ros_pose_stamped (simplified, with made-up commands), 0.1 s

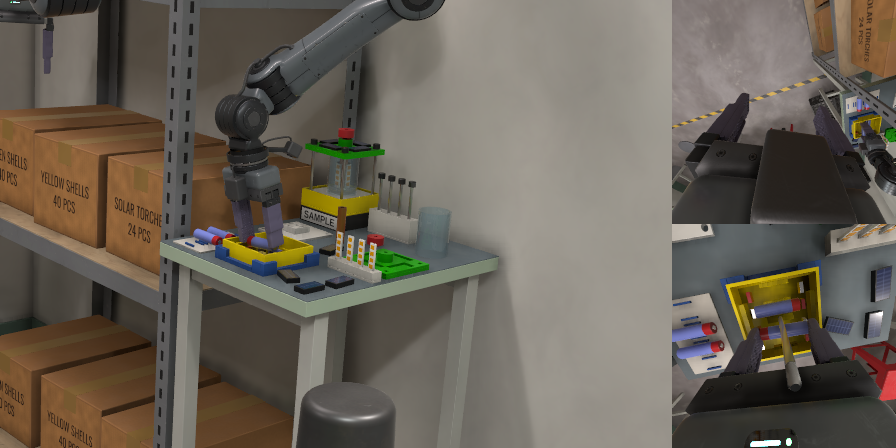R 188 -128 827, 0 -21 -98, -85 -51 11, 64. L 392 279 1072, 0 0 -100, 0 -100 0, 94. Base. Camera -1610 219 1339, 94 -25 -25, -24 -97 8
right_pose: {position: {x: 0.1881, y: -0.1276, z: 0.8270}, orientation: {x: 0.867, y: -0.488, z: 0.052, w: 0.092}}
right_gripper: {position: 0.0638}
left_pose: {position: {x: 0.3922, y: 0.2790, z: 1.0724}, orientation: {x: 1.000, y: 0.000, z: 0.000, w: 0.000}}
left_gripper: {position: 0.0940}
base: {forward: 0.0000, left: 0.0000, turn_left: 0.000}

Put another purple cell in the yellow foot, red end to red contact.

right_pose: {position: {x: 0.1885, y: -0.1271, z: 0.8220}, orientation: {x: 0.866, y: -0.488, z: 0.052, w: 0.092}}
right_gripper: {position: 0.0553}
left_pose: {position: {x: 0.3924, y: 0.2792, z: 1.0724}, orientation: {x: 1.000, y: 0.000, z: 0.000, w: 0.000}}
base: {forward: -0.0001, left: 0.0002, turn_left: 0.000}
